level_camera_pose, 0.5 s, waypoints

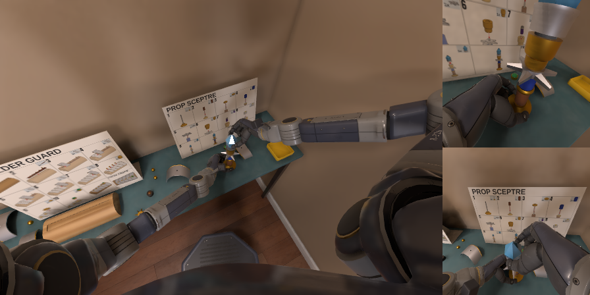R 42 557 390, -60 79 -15, -25 -1 97, 24, tips 15 18 125, 14 71 126, 7 45 63, -10 43 56, -22 42 51. L 34 757 387, 68 69 23, 31 1 -95, 29, tips 21 -16 125, 17 -76 125, 6 -45 63, -10 -43 56, -22 -42 51. Base. Camera 1572, 0 84 54, 100 0 0
R511639347440579485475499597024t500500500i500500500m500500500r500500500l500500500 L508689347568569523531501405029t500500500i500500500m500500500r500500500l500500500 B500500500

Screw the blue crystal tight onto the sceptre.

R509638348488597479412499547036t499494500i501510499m500499510r500497506l501497507 L508693346567571522531500405014t495484498i499511499l501501500
